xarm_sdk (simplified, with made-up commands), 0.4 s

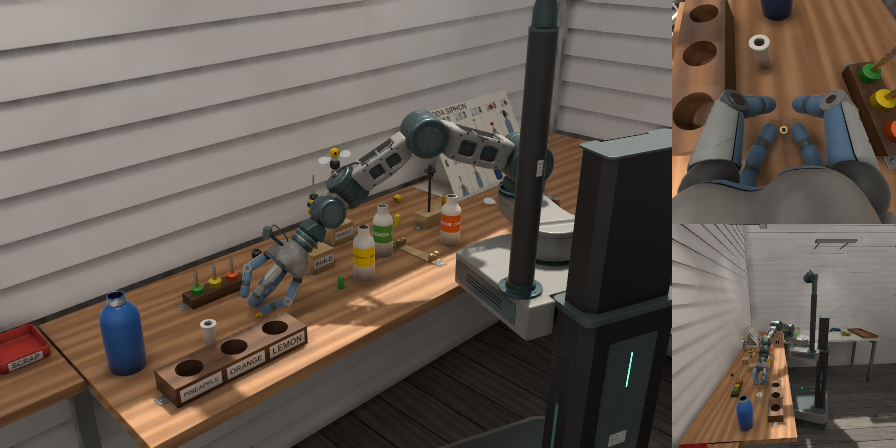R 273 640 48, -12 75 -65, 77 -34 -54, 37, tips 0 -28 158, 28 0 158, 0 28 157, -28 0 158. Base. Camera -1090 977 859, 85 -34 -41, -38 -92 -3
arm.set_servo_cartesian([273.2, 640.5, 48.2, -140.4, -32.7, 42.4])
arm.set_gripper_position(198)
arm.move_thumb(0.0, -28.0, 157.8)
arm.move_index(28.2, 0.0, 157.6)
arm.move_middle(0.0, 28.3, 157.4)
arm.move_ring(-28.1, 0.0, 157.6)
base.move(0.0, 0.0, 0.0)

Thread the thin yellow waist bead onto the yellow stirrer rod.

arm.set_servo_cartesian([272.8, 640.1, 30.1, -140.4, -32.7, 42.3])
arm.move_thumb(0.0, -27.9, 157.8)
arm.move_index(28.1, 0.0, 157.6)
arm.move_middle(0.0, 27.8, 157.7)
arm.move_ring(-27.9, 0.0, 157.7)
base.move(0.2, 0.0, 0.0)
